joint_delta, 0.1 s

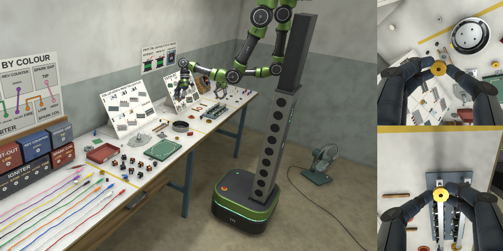R joints -13 -12 93 -7 -44 -169, 430 -149 94, -4 -1 -100, -99 -10 4, 17, tips 0 -18 144, 12 16 146, -12 15 146. L joints 12 10 88 -29 -113 -46, 510 363 204, 24 7 -97, -85 50 -17, 16, tips 0 17 145, 12 -17 145, -12 -16 146. Torso joints 844. Base. Camera -473 1907 914, 44 -78 -45, -84 -53 9

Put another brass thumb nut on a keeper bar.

R500499497501505499485t500510496i500491497m500490496 L490482500731497893485t500490497i500509496m500507497 B500500500
